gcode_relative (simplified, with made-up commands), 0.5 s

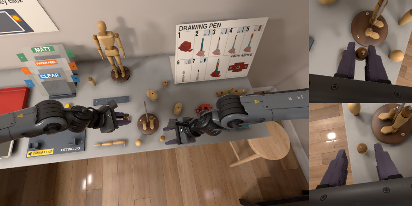R 308 -75 893, -1 56 -83, 100 1 0, 48. L 399 100 896, 14 -60 -79, -98 -22 -1, 21. Base. Camera 216 -6 1530, 36 -4 -93, -11 -99 0

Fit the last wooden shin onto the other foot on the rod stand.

T2 G91 G1 X-9.4 Y-30.8 Z-5.4 A-0.4 B0.1 C-2.0 S0.0
